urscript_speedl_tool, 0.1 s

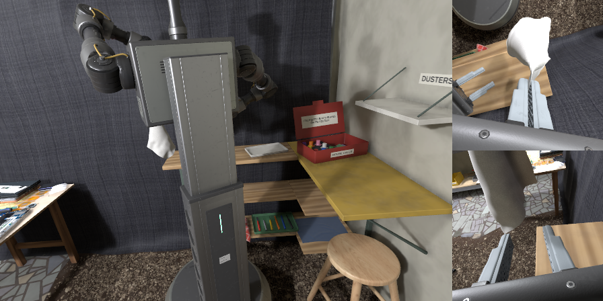R -249 367 1275, -90 41 -15, -16 0 99, 39. L -383 180 1238, 0 100 0, -87 0 50, 2. Base. Camera 548, -3 36 93, 100 8 0

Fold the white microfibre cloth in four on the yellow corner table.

speedl(in_tool([0.008, 0.000, 0.007, -0.02, 0.03, 0.01]), a=5) # right
rq_move(164) # right
speedl(in_tool([0.002, -0.009, 0.003, 0.00, 0.00, 0.64]), a=5) # left
rq_move(251) # left
set_base([0.000, 0.000, 0.00])
